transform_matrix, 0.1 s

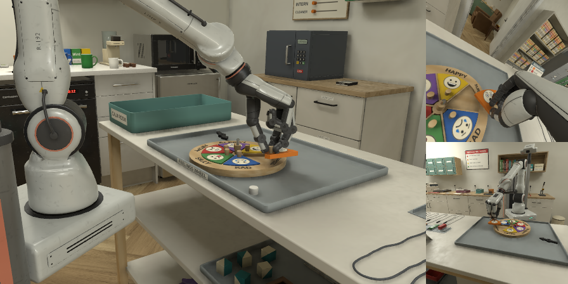R 406 -371 86, 0 -8 -100, 63 -77 6, 3, tips 22 54 176, 34 76 178, 9 80 178, -14 60 82, -31 58 74. Base. Camera -505 -677 366, 85 44 -28, 46 -89 1
matrix: 0.774 0.633 -0.004 0.406 0.631 -0.771 -0.083 -0.371 -0.055 0.062 -0.997 0.086; gripper: 0.003; thumb: 0.022 0.054 0.176; index: 0.034 0.076 0.178; middle: 0.009 0.080 0.178; ring: -0.014 0.060 0.082; little: -0.031 0.058 0.074
base: 0.000 0.000 0.000

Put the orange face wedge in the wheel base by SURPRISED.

matrix: 0.839 0.545 -0.001 0.411 0.542 -0.835 -0.094 -0.364 -0.052 0.078 -0.996 0.086; gripper: 0.000; thumb: 0.022 0.060 0.174; index: 0.033 0.074 0.177; middle: 0.009 0.077 0.177; ring: -0.014 0.059 0.082; little: -0.030 0.058 0.074
